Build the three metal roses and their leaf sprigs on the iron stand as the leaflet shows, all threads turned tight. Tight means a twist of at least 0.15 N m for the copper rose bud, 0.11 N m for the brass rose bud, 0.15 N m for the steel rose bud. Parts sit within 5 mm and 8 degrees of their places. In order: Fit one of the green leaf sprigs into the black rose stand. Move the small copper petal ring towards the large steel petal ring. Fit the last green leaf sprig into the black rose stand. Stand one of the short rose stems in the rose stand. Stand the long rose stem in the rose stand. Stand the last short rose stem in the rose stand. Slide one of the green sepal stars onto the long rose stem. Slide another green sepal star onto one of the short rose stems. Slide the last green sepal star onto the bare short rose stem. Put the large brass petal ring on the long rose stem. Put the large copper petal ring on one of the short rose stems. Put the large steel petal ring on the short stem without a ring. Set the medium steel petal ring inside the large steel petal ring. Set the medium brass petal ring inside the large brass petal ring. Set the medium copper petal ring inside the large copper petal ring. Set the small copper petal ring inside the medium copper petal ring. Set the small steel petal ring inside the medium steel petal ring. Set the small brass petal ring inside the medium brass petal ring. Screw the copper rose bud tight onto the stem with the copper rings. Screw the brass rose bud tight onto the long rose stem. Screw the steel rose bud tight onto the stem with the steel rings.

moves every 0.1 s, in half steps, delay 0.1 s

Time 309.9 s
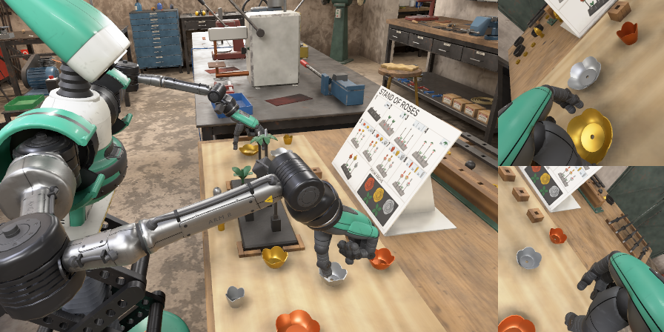C526 R532609377500600499584500554021t515522625i515572626m506543574r490541566l479539559e433574339 L495640575501600500400501506087t515504625i523403625m506402625r490460566l479461560e388576591

hold
L500502500
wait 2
Lt500496500i500506500m500506500
Lt500490500m500510500
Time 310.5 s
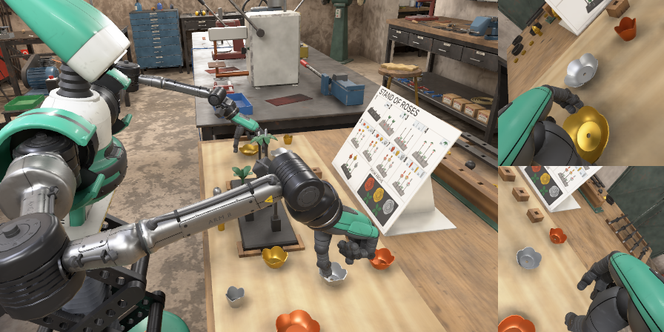C526 R532609377500600499584500554021t515522625i515572626m506543574r490541566l479539559e433574339 L495642575501600500400501506086t515504625i523403625m506402625r490460566l479461560e389576591

Li500506500m500505500
Lt500501499i500505500m500504500
Lt500499500r500500499l500500499
Lt500497501r500500497l501500497
